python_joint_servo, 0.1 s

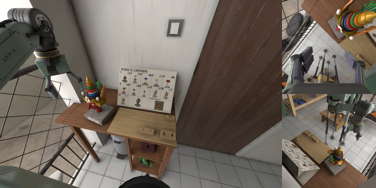R joints -92 112 66 84 -111 -115 -38, 570 354 307, -1 1 -100, 59 -81 -1, 90. Torso joints 605. Camera 242 7 568, 79 7 -61, 8 -100 0
arm.servo_j([-1.599, 1.952, 1.148, 1.464, -1.935, -2.008, -0.657])
arm.gripper.move(0.090)
torso.move(0.605)

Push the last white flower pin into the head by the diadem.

finish()
